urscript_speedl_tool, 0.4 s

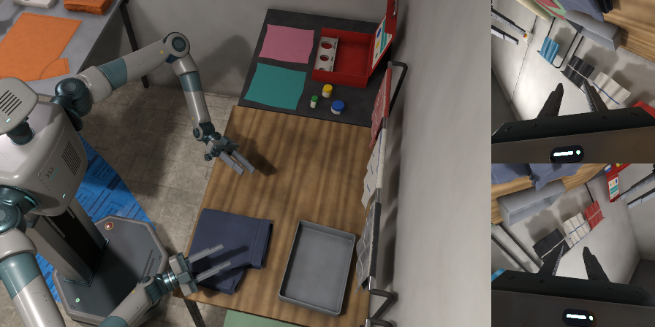R -104 1403 551, 91 -8 41, -37 -62 69, 50. L -29 1400 878, 65 -8 -76, 63 61 48, 50. Base. Camera 2436, -2 84 54, 100 2 0

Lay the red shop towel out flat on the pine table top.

speedl(in_tool([0.001, -0.001, 0.002, 0.00, 0.00, 0.00]), a=5) # right
rq_move(155) # right
speedl(in_tool([0.000, 0.002, 0.000, 0.00, 0.00, 0.00]), a=5) # left
rq_move(155) # left
set_base([0.064, 0.133, 0.000])
